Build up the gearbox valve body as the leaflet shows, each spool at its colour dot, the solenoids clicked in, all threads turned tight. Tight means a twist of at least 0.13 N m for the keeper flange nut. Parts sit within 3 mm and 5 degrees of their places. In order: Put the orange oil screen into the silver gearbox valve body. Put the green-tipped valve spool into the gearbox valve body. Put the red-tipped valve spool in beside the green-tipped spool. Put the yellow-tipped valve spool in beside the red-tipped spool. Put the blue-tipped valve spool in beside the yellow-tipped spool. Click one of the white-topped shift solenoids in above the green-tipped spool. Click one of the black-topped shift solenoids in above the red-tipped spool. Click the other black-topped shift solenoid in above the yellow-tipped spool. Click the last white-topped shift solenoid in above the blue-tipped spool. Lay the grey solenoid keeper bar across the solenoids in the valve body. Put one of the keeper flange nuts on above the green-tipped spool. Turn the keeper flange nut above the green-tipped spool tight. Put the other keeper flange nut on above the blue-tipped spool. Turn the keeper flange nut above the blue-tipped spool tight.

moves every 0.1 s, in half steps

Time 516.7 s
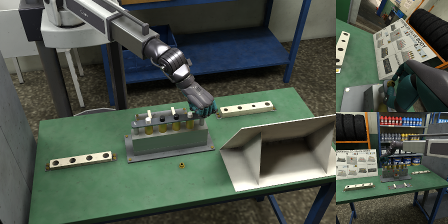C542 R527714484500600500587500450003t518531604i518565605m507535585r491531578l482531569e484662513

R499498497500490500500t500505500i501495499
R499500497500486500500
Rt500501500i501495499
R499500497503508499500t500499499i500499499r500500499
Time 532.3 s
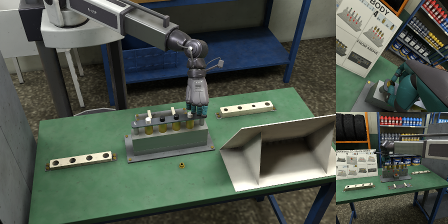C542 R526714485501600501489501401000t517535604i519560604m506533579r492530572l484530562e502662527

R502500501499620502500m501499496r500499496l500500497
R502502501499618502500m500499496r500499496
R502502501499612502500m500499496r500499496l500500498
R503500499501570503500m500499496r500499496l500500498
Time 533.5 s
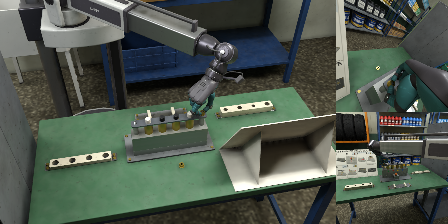C542 R527714485500600500424500436000t517534604i519562605m507532571r492528567l483530558e527662519

R496500495499406502500t500498500
R497500496497388501500t500496500i500502500
R497498496498382499500t500496500i500503500
R496498495498382499500
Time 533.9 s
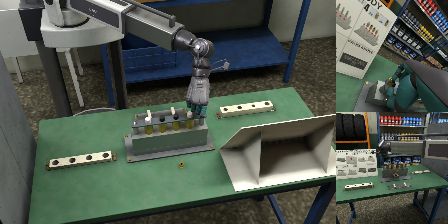C542 R527715485499600501496501400003t517530604i519564605m507532571r492528567l483530558e507662527

R496498495498384499500t500501500m500501504r500500503l500500502
R498498495498388499500m500502509r500501506l500500505
R499498493499392497500i499499500m500502509l500502510
R497498492499394497500m499503509r499503507l499502510
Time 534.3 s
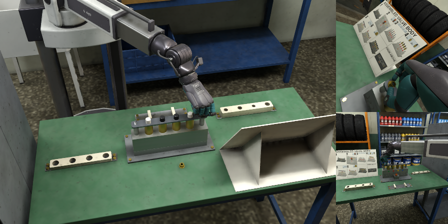C542 R527715484498600500572501431003t517531604i518565605m507534580r492529573l483531565e489662520

R499496493499426497500m499503507r499501503l500501503
R500496496500468496500m500501503r499501503l500501502
Rm500501503r500501502l500501502
hold
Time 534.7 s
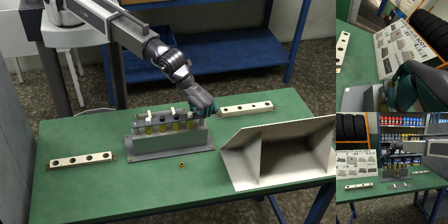C542 R527714484500600500587499450003t517531604i518564605m507536585r491531577l482532568e484662513

Ri500499500l500501503
R499500497502494501500t501504500i501496499
R499498497500486500500t501505500i501495499
R499498497500488500500i501495499
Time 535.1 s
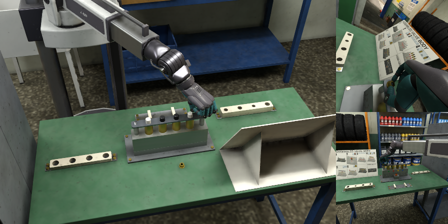C542 R527714484500600500590500455000t518533605i519561605m506536586r492531578l482532570e484662512

Rt500499499i501495499
R498500499500524500500t500502497i500497498
R496500500501560498500t501506496i501494496m500499496r500499496l501499497
R496500503503586499500t501510494i501492494m500498496l501499496
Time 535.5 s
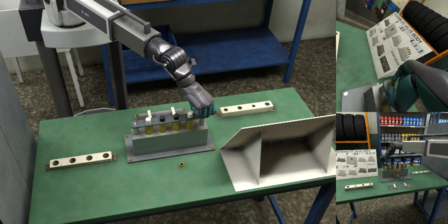C542 R527715484500600501573500432000t518534604i519560604m506535585r492531577l482532568e485662516

R498500504501600498500t501509495m500498496r500499496l502499496
R498498504500608500500t501510495i502490494m500498496r500499496l502499496
R499498502500614500500i502490495m500498496r500499496l501500496
R501498503499618502500m500499496r500499496l501499496
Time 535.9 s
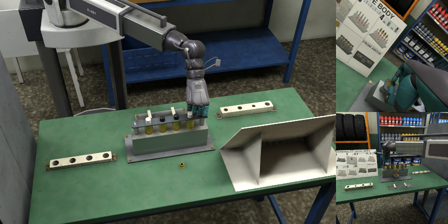C542 R526715485501600501500501400000t518535604i519560604m507533580r492530572l484531563e500662526

R501500503499620502500m500499496r500499496l501499496
R502500501499620502500m500499496r500499496l500500496
R502500501499618502500m500499496r500499496
R502500501499592502500m500499496r500499496
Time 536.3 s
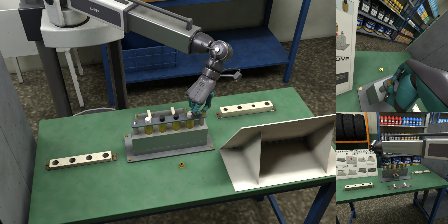C542 R527714485501600499424500435000t518535604i519560604m507532575r492529568l483531558e522662522

R501500498501546503500m500500496r500500496l500500498
hold
hold
R498500499500508500500t501507496i502492495m500500499r500500498
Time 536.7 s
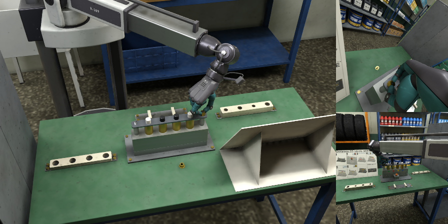C542 R527714486500600500417500445000t518535604i519560604m507532572r492529565l483531556e527662519

Rt500502499i500497499r500500499
R499500497500476500500t500499500i499500500m500500501r500500501
R497500496500436500500i500501500l500500501
R497500496499406502500t500499500i500501500
